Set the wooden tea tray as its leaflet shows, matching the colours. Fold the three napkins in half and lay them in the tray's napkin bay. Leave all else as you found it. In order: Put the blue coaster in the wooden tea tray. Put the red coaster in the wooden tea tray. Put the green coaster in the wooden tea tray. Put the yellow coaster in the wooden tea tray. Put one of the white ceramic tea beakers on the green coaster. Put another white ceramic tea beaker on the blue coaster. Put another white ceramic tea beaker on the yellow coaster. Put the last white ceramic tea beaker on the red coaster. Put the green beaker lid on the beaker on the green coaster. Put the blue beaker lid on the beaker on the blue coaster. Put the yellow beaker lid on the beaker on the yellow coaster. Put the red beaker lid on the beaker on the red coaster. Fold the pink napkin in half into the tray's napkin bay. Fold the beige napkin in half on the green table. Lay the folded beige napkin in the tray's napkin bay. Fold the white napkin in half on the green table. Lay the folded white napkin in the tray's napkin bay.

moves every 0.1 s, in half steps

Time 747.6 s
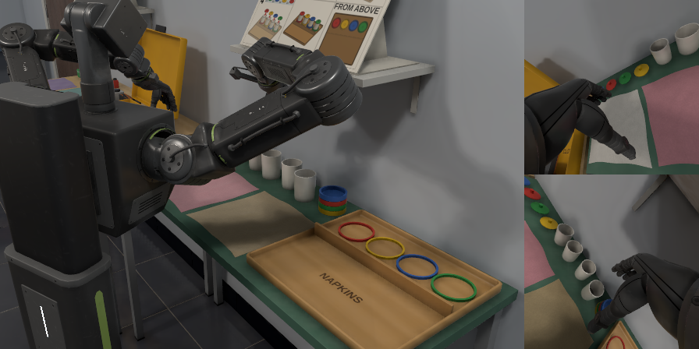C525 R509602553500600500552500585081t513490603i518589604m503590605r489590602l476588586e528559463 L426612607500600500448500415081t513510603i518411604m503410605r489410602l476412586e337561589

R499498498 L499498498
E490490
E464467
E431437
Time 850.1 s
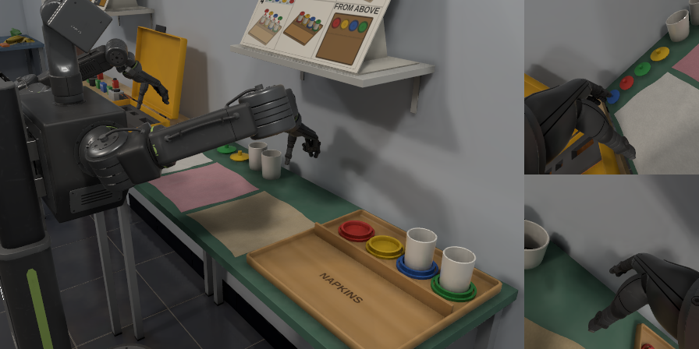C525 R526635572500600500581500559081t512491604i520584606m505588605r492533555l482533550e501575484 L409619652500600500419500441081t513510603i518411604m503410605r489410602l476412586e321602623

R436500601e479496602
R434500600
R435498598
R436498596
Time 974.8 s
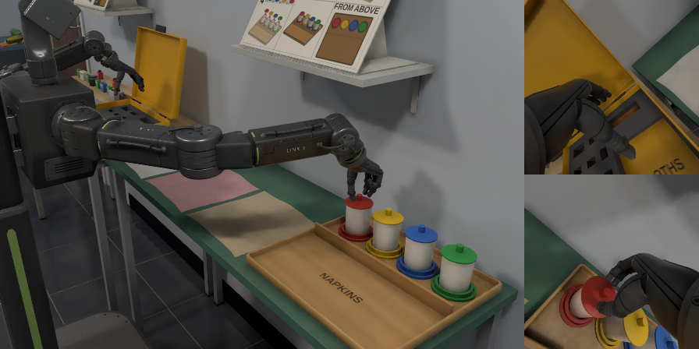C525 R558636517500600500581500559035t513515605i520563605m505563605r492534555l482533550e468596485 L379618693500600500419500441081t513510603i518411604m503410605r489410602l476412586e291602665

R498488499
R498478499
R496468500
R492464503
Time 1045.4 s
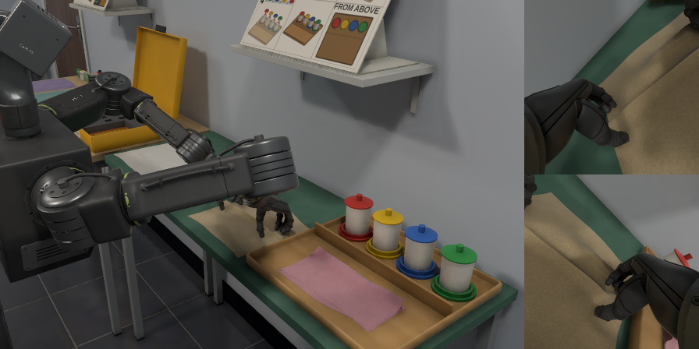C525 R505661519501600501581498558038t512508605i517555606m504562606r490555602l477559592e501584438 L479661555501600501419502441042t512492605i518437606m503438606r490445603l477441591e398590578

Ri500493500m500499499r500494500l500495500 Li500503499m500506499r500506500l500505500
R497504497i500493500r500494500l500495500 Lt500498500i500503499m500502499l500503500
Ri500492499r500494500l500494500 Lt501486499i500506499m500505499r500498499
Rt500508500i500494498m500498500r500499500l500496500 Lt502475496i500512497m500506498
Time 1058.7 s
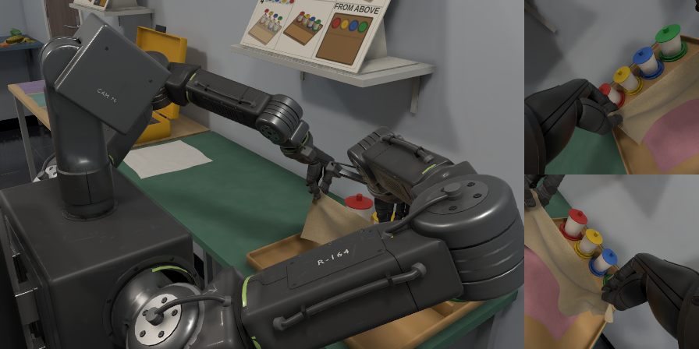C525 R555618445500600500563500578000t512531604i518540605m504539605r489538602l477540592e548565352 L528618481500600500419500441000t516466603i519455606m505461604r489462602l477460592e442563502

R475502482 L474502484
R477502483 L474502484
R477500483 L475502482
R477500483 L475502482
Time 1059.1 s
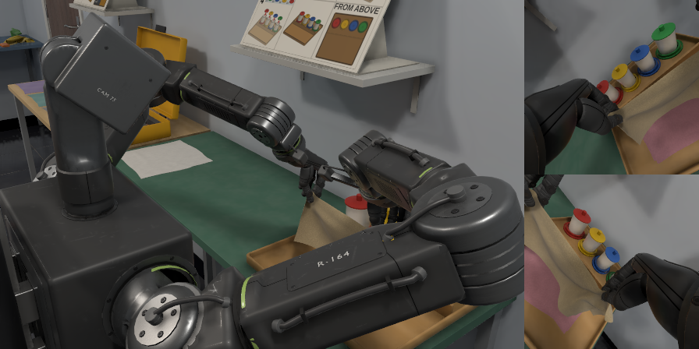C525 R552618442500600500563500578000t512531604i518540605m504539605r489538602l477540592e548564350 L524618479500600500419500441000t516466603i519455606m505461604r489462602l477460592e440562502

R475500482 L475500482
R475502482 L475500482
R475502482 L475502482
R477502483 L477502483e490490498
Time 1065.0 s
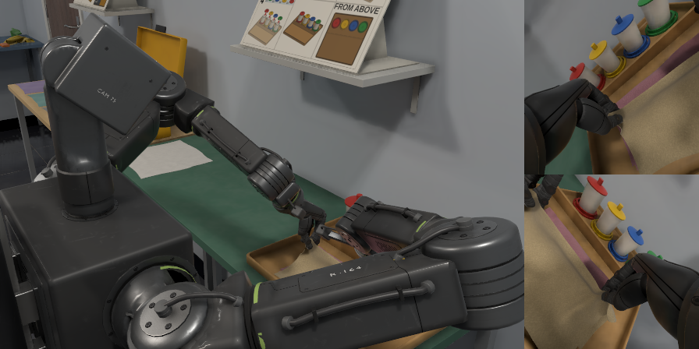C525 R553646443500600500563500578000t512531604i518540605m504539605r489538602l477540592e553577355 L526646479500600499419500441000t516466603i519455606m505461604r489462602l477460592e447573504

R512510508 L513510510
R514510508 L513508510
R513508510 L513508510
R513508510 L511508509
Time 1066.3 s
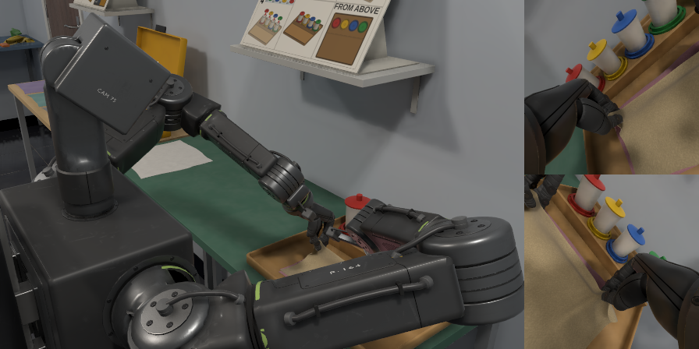C525 R557649446500600500563500578000t512531604i518540605m504539605r489538602l477540592e553578358 L530649483500600500419500441000t516466603i519455606m505461604r489462602l477460592e450575503

R513496510 L511496509
R513496510 L513496510
R513496510 L513496510
R514496508 L514496508
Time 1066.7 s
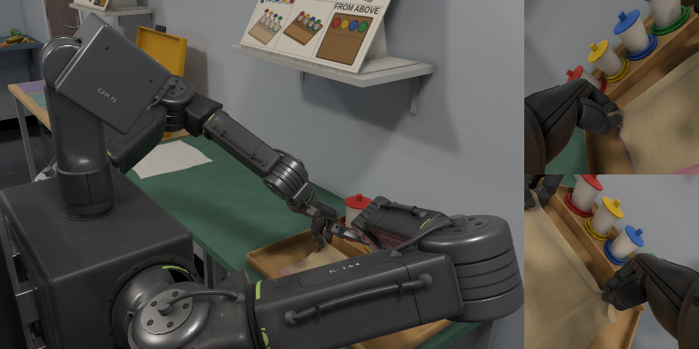C525 R560649448500600500563500578000t512531604i518540605m504539605r489538602l477540592e553578359 L533649484500600500419500441000t516466603i519455606m505461604r489462602l477460592e450576503

R514494508 L514494508
R514494508 L513494510
R513494510 L513494510
R511496509501498498500 L513496510503500499500
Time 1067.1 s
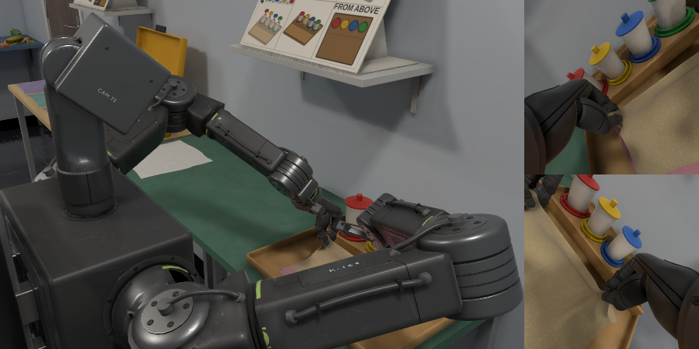C525 R562648450500600500563500578000t512531604i518540605m504539605r489538602l477540592e553579360 L535648486500600499419500441000t516466603i519455606m505461604r489462602l477460592e451576503

R513496510 L511496509
R513496510 L511496509
R514496508 L513496510
R514496508 L514496508
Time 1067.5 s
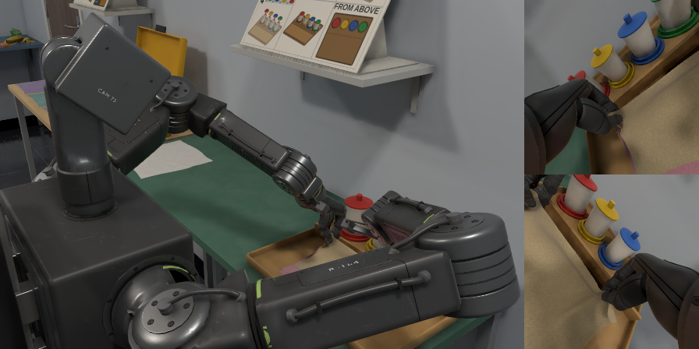C525 R565648452501600500562500578000t512531604i518540605m504539605r489538602l477540592e553579361 L537648488500600500419501441000t516466603i519455606m505461604r489462602l477460592e452576502

R514496508 L513496510
R513496510 L511496509e510498493
R511496509e498498510 L511496509
R508496506e498496510
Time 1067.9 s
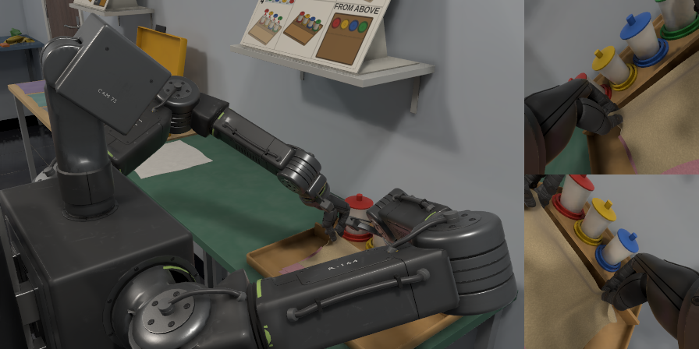C525 R567647453500600500562500578000t512531604i518540605m504539605r489538602l477540592e553579363 L540647490500600500419501441000t516466603i519455606m505461604r489462602l477460592e454576502

hold
hold
hold
R498504499 L498504499
R496508498 L498510499499502502500
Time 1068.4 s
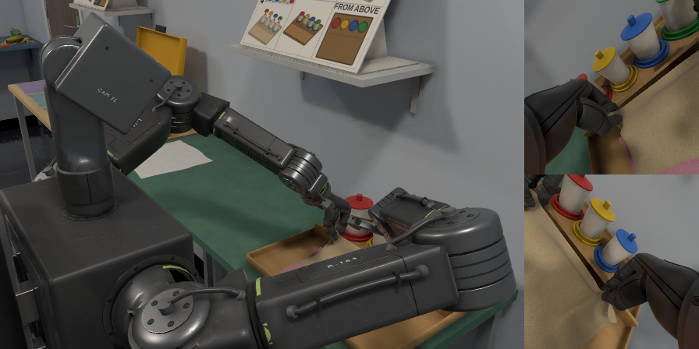C525 R568647454501600500562500578000t512531604i518540605m504539605r489538602l477540592e553579363 L540647490501600501419501441000t516466603i519455606m505461604r489462602l477460592e454576501

R496514498 L498514499
R496516498 L496516498
R496518498502502501500 L496516498
R497518497 L496518498
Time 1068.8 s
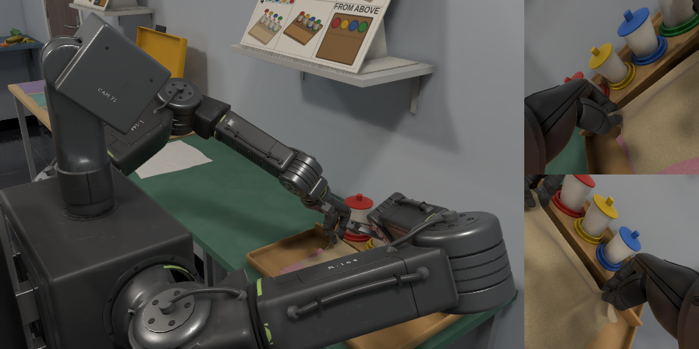C525 R567649454501600500562500578000t512531604i518540605m504539605r489538602l477540592e553580364 L540649490500600500419500442000t516466603i519455606m505461604r489462602l477460592e455577501

R497516497 L496516498
R497514497 L498516499
R496510498
hold
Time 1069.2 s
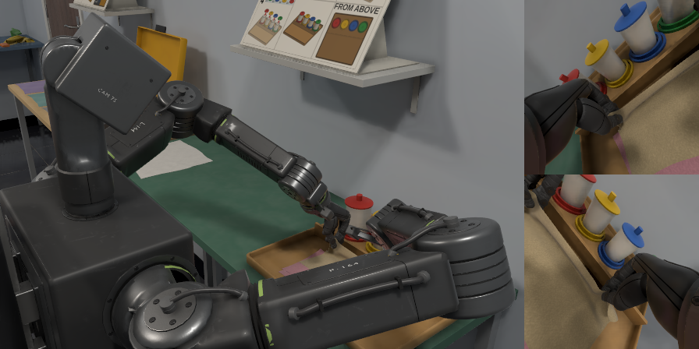C525 R567652453500600501563499577000t512531604i518540605m504539605r489538602l477540592e553582364 L540652490500600500419500442000t516466603i519455606m505461604r489462602l477460592e455579502

hold
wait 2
Rt503524489i498486493m500494496r500502501l499502500 Lt500479490i497518492m499504498r500498500l499498500
Rt502510496i500499499m499505499r499510501l498508501 Lt498493496i498505497m499495500r499490501l498491501
Rt500494500i500513501m499519502r499518501l499516501 Lt497509501i499490500m499484502r499483501l499483501
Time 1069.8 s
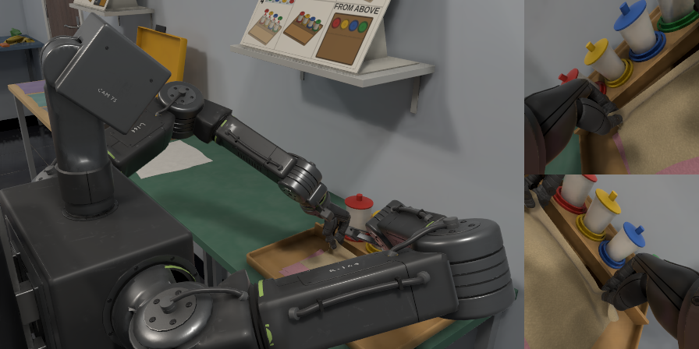C525 R567653453500600501563499578000t512531604i518540605m504539605r489539602l476541592e553582364 L540653490500600500419500442000t516466603i518455606m505461604r489461602l476460592e455579502

Rt500487501i500515500m500520500r499518500l501520500 Lt497515502i500485500m499480502r500482501l500482500
Rt500484502i499519500m500516500r501513500 Lt497518502i500482499m499482501r501490499
Rt500490501i499512500r501507499 Lt498511501i500491499r501493499l501494499
Ri500506500r501505499 Lt500504500m500496500l501496500
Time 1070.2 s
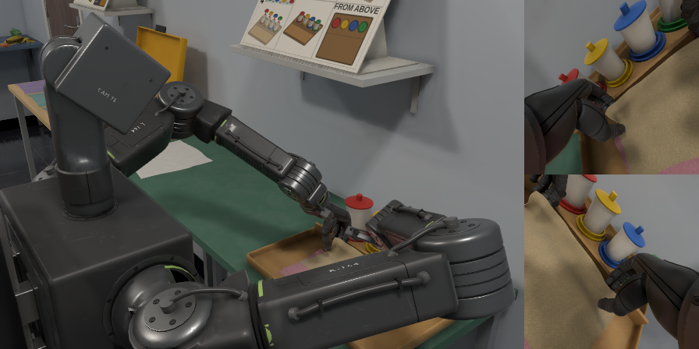C525 R567653453500600501563499578028t513519605i517560605m504558605r489558602l477561592e553582364 L540653490500600500419500442029t512481604i518439605m503440605r489443602l476441592e455579502

Rm500503501 L498500499i500501500m500499500r500497500l501497500
Ri500499500m500503501r500503500
Rm500504501r500503501
R498500499499500502500
Rr500503501
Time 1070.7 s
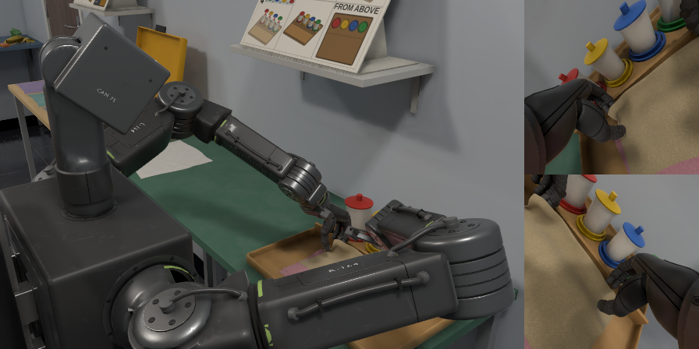C525 R567652453500600501563499577029t513518604i517560605m504559605r490560602l477562592e553582364 L540653490500600500419500442030t513482604i518440605m503439605r489440602l477438592e455579502

Rm500504501
R500502500
hold
Rm499504501
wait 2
R500492500r500503501 L498490499
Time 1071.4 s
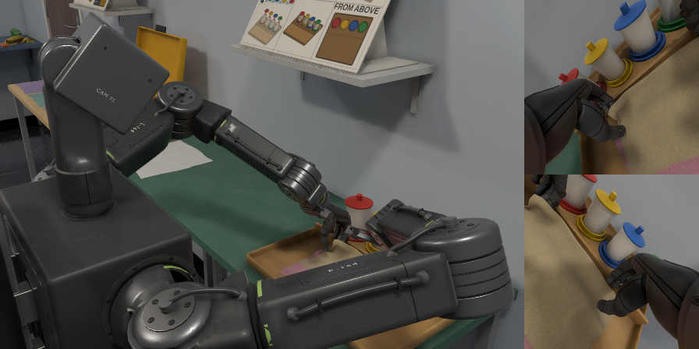C525 R567652453500600501563500577029t513518604i517560605m503560605r490560602l477562592e553582364 L540653490500600500419500442030t513482604i518440605m503439605r489440602l477438592e455579502

R498482499 L497478497
R496470498498500499500m500504501 L495466496500498500500
R495460496r500501500 L494460495
R492456494m501498500r500498500 L492456494
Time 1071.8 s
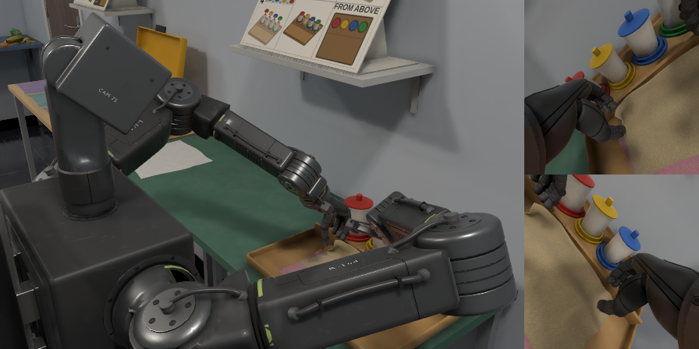C525 R567649453500600500563500577031t513518604i517560605m503563606r490563603l477562592e553580363 L539649489500600500419500441030t513482604i518440605m503439605r489440602l477438592e454577502

R488456492m500497499e494474493 L488456492
R485458489 L485458489
R483458488 L483458488e486472498
R481460485 L480458487
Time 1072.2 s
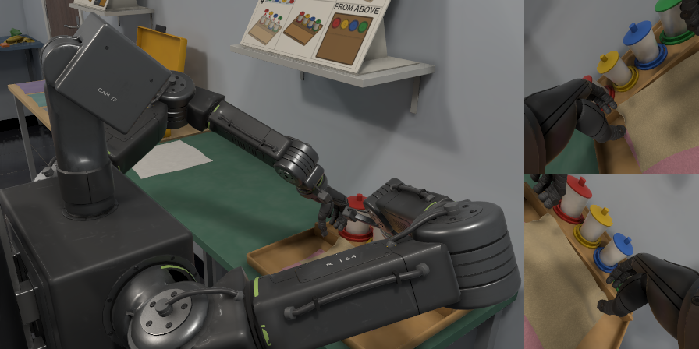C525 R565641452500600500563500577030t513518604i517560605m503561605r490561603l477562592e552576361 L537641488500600500419500441030t513482604i518440605m503439605r489440602l477438592e452573502

R481460485 L481460485
R481464485 L480464487
R483470488 L483468488
R488480492 L488478492
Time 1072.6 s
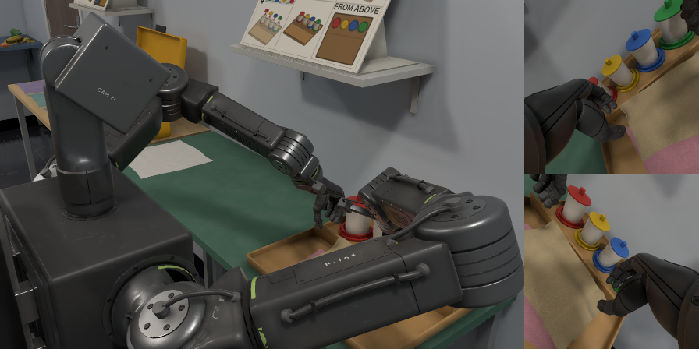C525 R562636450500600500563500577030t513518604i517560605m503561605r490561603l477562592e551573358 L534636486500600500419500441030t513482604i518440605m503439605r489440602l477438592e449570502

hold
hold
hold
hold
R495504498499502502500t500495500i500506500m500505500r500506499l500506500
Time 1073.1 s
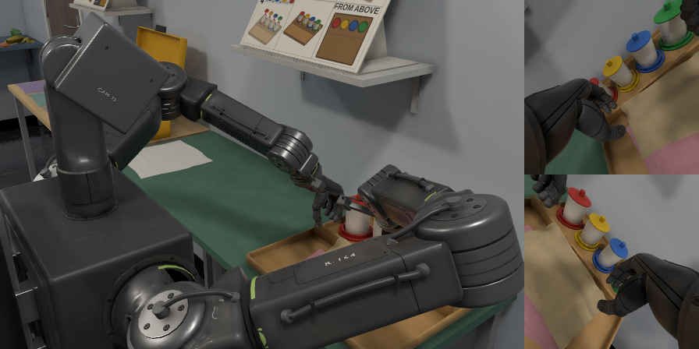C525 R562635449500600500563500577030t513518604i517560605m503561605r490561603l477562592e551572358 L534635486500600500419500441030t513482604i518440605m503439605r489440602l477438592e448569502

R492508494499504502500t500489500i500512500m500511500r500511499l500512500
R490514493497508503500t500484500i500516500m500516500r500513500l500516498
R489516491497510503500t500482500i500518500m500518500r500515500l500515496
R489518491496510505500t500482499i500515500m500518500r500518500l501510496
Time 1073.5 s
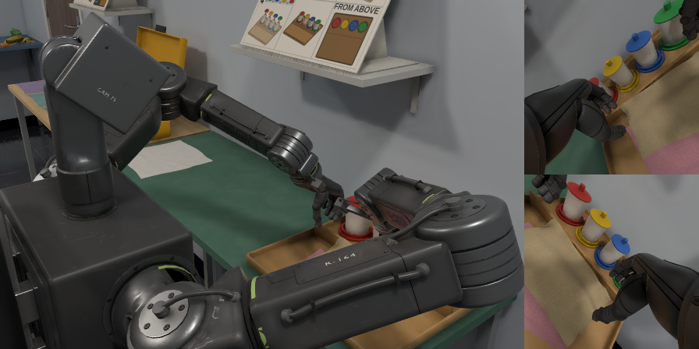C525 R560638448498600498566502575067t513500605i517579606m503579605r490577602l477580590e551573358 L534635486500600500419500441030t513482604i518440605m503439605r489440602l477438592e448569502

R487518490496510505500t500486498i500511499m500513500r500513500l500510495
R486518492496510505500i500507499
R486518492496510505500t500497499r500504500
R486520492496512505500
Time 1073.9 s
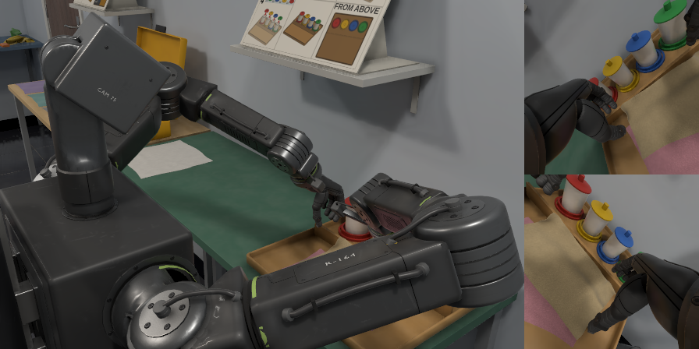C525 R559641447495600496570506571081t512490603i518588604m503589605r490589602l477588586e552573359 L534635486500600500419500441030t513482604i518440605m503439605r489440602l477438592e448569502

R487520490496512505500e499500513
R487520490496510505500
R487518490496510505500
R489520491494510504500
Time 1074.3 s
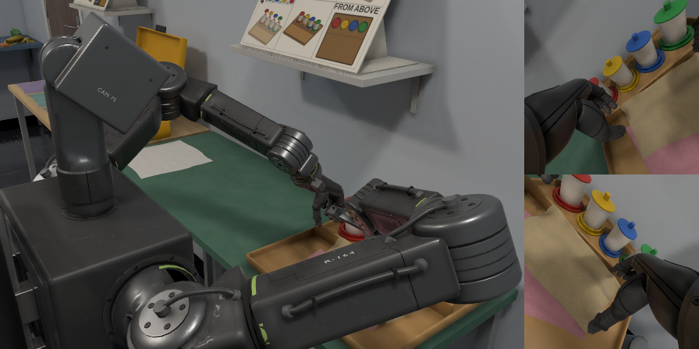C525 R557644445492600494574510566081t512489603i518589604m503589605r489590602l476588586e551573360 L534635486500600500419500441030t513482604i518440605m503439605r489440602l477438592e448569502

R491520491494510504500
R492518494497508503500
R494516495
R495514496
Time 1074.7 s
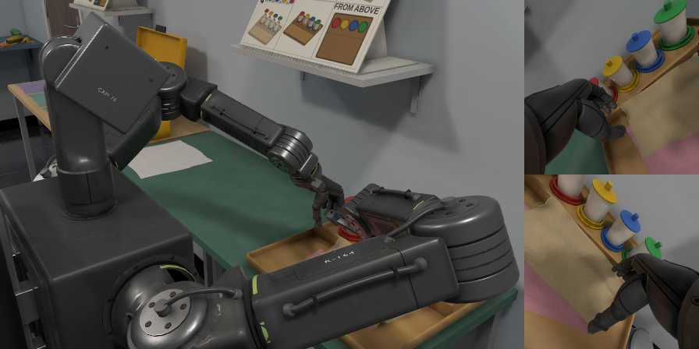C525 R556647445491599492577512563081t512489603i518589604m503589605r489590602l476588586e552574362 L534635486500600500419500441030t513482604i518440605m503439605r489440602l477438592e448569502

R497514497
R498516499
R498516499
R500516500
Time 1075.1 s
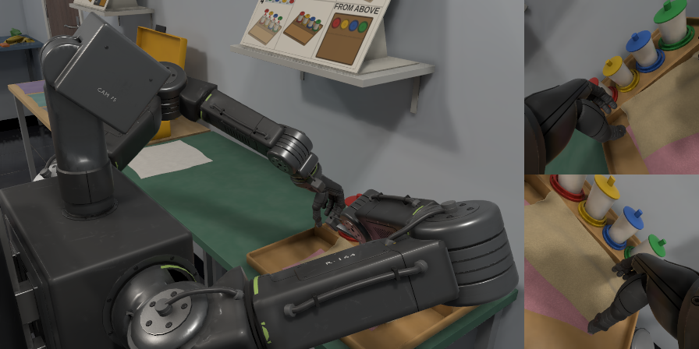C525 R555650444491599492577512563081t512489603i518589604m503589605r489590602l476588586e552576362 L534635486500600500419500441030t513482604i518440605m503439605r489440602l477438592e448569502

R500516500
R500516500
R500516500
R498516499
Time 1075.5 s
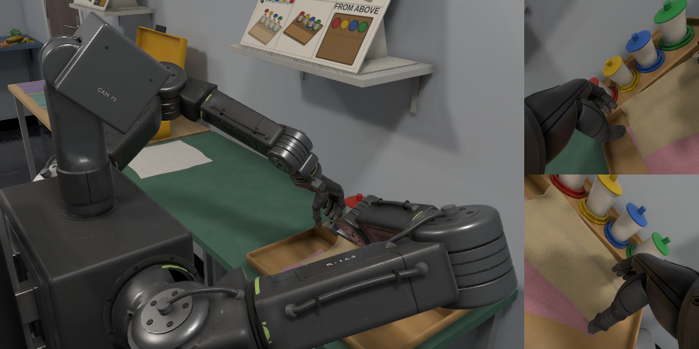C525 R556652445491599492577512563081t512489603i518589604m503589605r489590602l476588586e552577363 L534635486500600500419500441030t513482604i518440605m503439605r489440602l477438592e448569502

R498516499
R498516499
R500516500
R500516500
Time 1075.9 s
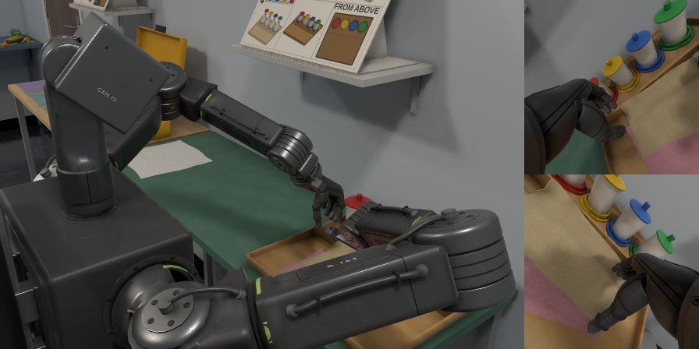C525 R556655445491599492577512563081t512489603i518589604m503589605r489590602l476588586e553579364 L534635486500600500419500441030t513482604i518440605m503439605r489440602l477438592e448569502

R500516500
R498512499
hold
hold
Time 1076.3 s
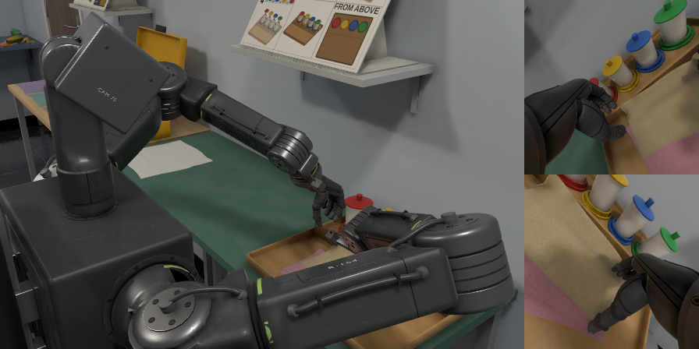C525 R556657445491599492577512563081t512489603i518589604m503589605r489590602l476588586e553580364 L534635486500600500419500441030t513482604i518440605m503439605r489440602l477438592e448569502

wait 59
R502500501500502500500
R504500502e498494505
R505500502
R507500503
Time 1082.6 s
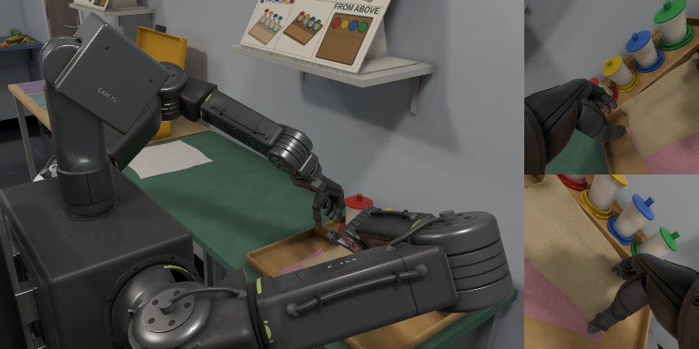C525 R556657445490599493577512562081t512489603i518589604m503589605r489590602l476588586e553580365 L534635486500600500419500441030t513482604i518440605m503439605r489440602l477438592e448569502

R507500503
R506500505
R506500505
R506498505
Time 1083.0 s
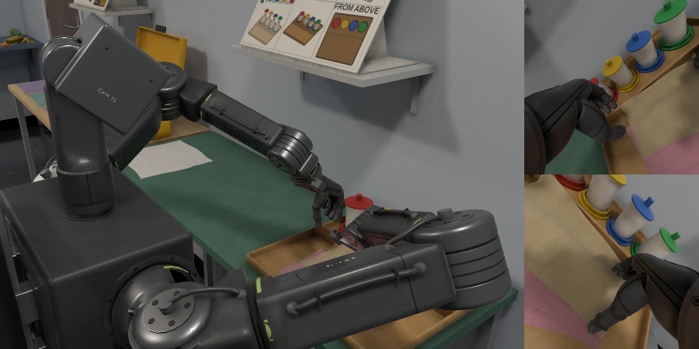C525 R558658446490599492577512562081t512489603i518589604m503589605r489590602l476588586e553580365 L534635486500600500419500441030t513482604i518440605m503439605r489440602l477438592e448569502

R506498505
R506498505
hold
hold
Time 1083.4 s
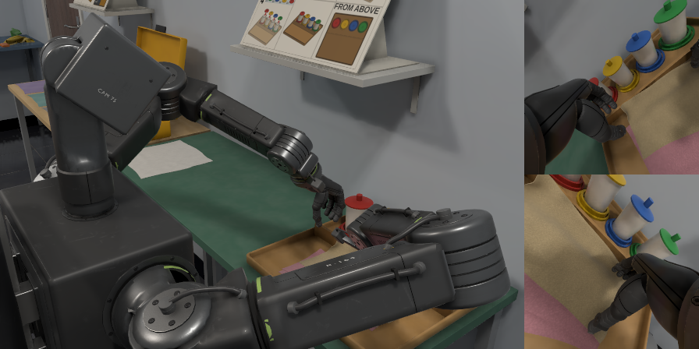C525 R559658447490599492577512562081t512489603i518589604m503589605r489590602l476588586e553580366 L534635486500600500419500441030t513482604i518440605m503439605r489440602l477438592e448569502

hold
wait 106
R499492497
R497486497
R495478496
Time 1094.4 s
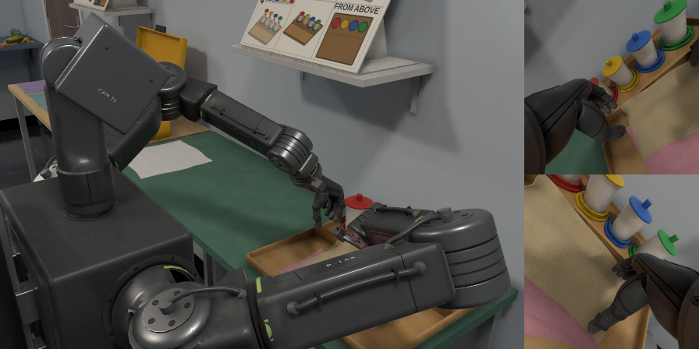C525 R559656447491599493577512562081t512489603i518589604m503589605r489590602l476588586e552580366 L534635486500600500419500441030t513482604i518440605m503439605r489440602l477438592e448569502

R492478494
R489480491
R485486489
R485492489
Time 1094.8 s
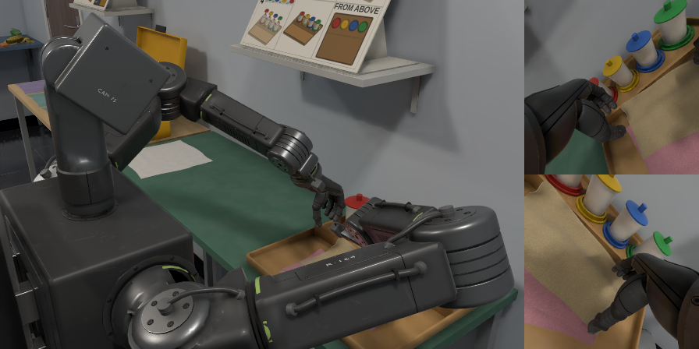C525 R558654446491599493577512562081t512489603i518589604m503589605r489590602l476588586e552578364 L534635486500600500419500441030t513482604i518440605m503439605r489440602l477438592e448569502

R485500489
R487504490
R490510493
R495512496
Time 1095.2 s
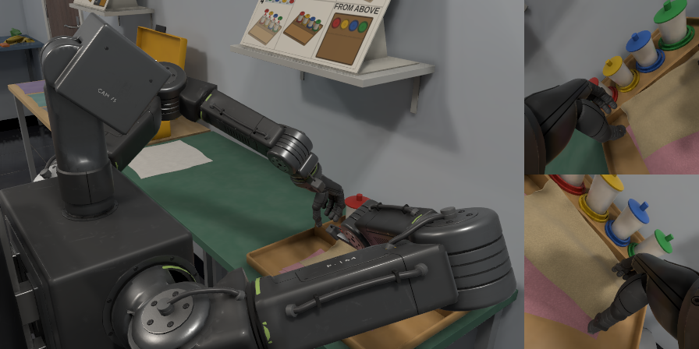C525 R556655444491599492577512562081t512489603i518589604m503589605r489590602l476588586e553578363 L534635486500600500419500441030t513482604i518440605m503439605r489440602l477438592e448569502

R496514498
R498514499
R498516499
R500514500
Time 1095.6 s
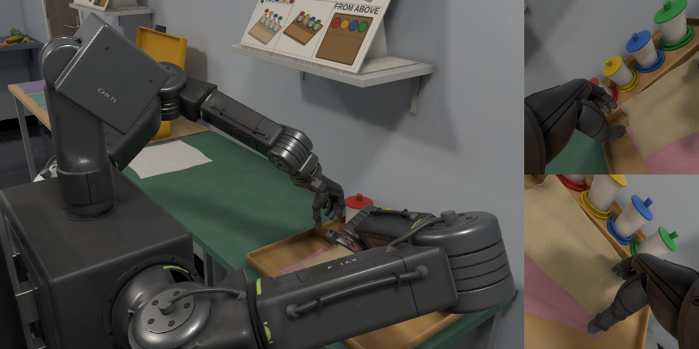C525 R556657444490599492577512562081t512489603i518589604m503589605r489590602l476588586e553580364 L534635486500600500419500441030t513482604i518440605m503439605r489440602l477438592e448569502

R502512501
R505506504
R506504505m501501500
R508504506m501502500
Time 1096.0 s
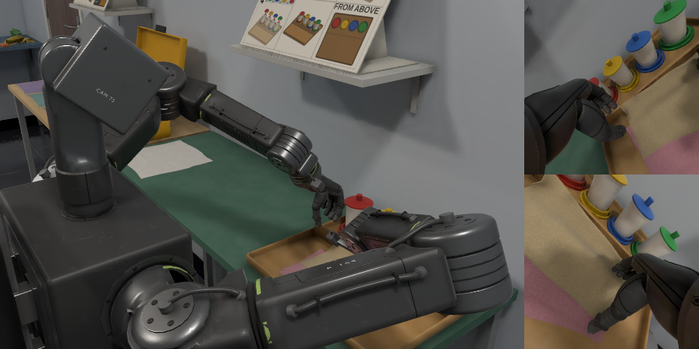C525 R557658445491599493577512562081t512489603i518589604m503588605r489590602l476588586e553581364 L534635485500600500419500441030t513482604i518440605m503439605r489440602l477438592e448569502

R508504506
Rm500503500
Rm500504500
hold
Rm500505500
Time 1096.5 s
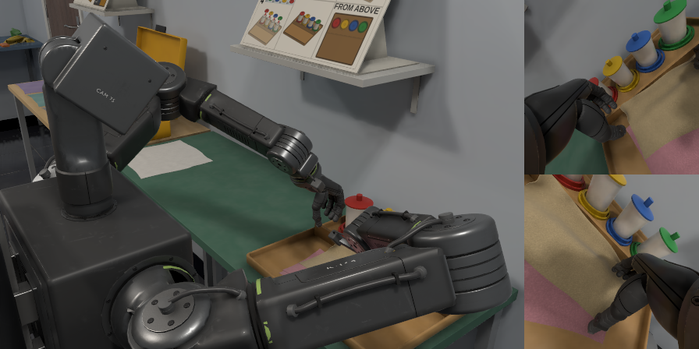C525 R558658446491599493577511562081t512489603i518589604m504588605r489590602l476588586e553581365 L534635485500600500419500441030t513482604i518440605m503439605r489440602l477438592e448569502

hold
hold
Rm500504500
hold
hold
hold
Rm500502500
hold
Rm500501500
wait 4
Rm499500500
hold
Rm499500501
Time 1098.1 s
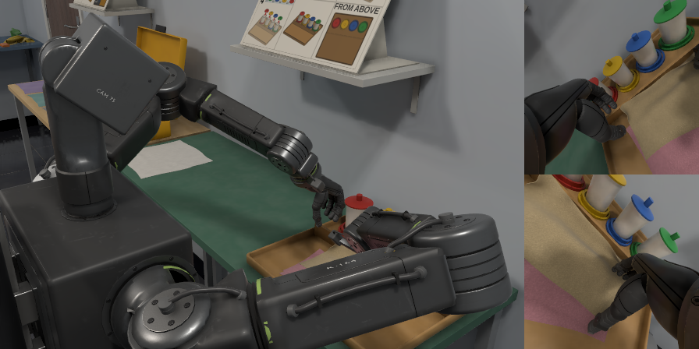C525 R558658446491599493577511562081t512489603i518589604m503591605r489590602l476588586e553581365 L534635486500600500419500441030t513482604i518440605m503439605r489440602l477438592e448569502

hold
Rm500500501
hold
hold
hold
hold
Rm500499500
hold
hold
hold
hold
Rm500499501
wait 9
Rm500498501
hold
hold
R497496497t500510501i500491501m500494500r500495500l500496502
R497488497t500516501i500486501m500489500r500489500l500492504e497488501
R495478496t500515501i500485501m500488500r500489500l500492504
